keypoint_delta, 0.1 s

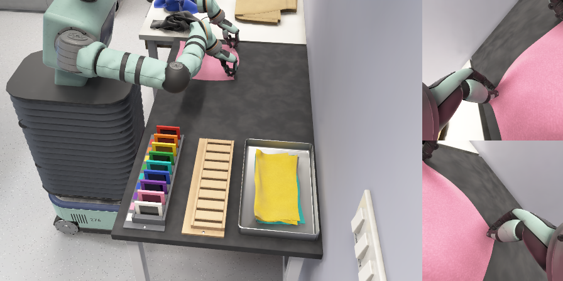R 58 961 1343, -2 100 0, 100 2 -7, 0, tips 13 45 102, 14 55 104, 5 37 60. L 73 961 1536, -1 100 0, -100 -1 8, 0, tips 14 -44 102, 13 -57 104, 6 -37 59. Base. Camera 973, 0 70 72, 100 0 0

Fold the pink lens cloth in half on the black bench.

R500501500499499500499499500t500500500i500498500m500500500 L499501500495500500504500499t500498499i501507498m500500497 B500500500
